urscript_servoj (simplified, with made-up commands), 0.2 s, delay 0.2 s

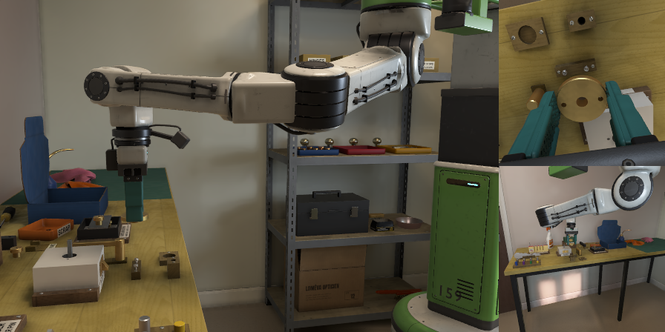R joints -23 76 83 79 -76 -94 -29, 842 -179 124, -1 0 -100, 43 90 0, 48. Torso joints 389. Base. Camera 1176 593 318, -61 -78 -13, -79 61 1
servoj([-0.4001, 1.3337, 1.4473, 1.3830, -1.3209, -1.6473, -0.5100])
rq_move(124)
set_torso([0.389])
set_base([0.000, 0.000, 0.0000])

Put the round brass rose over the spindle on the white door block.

servoj([-0.3878, 1.3523, 1.4444, 1.2746, -1.3247, -1.6258, -0.4173])
rq_move(151)
set_base([0.000, 0.000, -0.0003])
